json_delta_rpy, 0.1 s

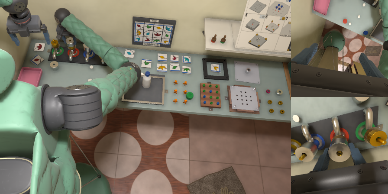R 805 -94 918, 0 0 -100, 17 99 0, 50. L 443 -37 1347, 0 0 -100, 0 -100 0, 110. Camera -303 -366 2200, 47 -10 -88, -11 -99 6

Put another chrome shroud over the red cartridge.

{"right": {"position": {"x": 0.1, "y": -0.1, "z": -4.9}, "grip": 0.40}}
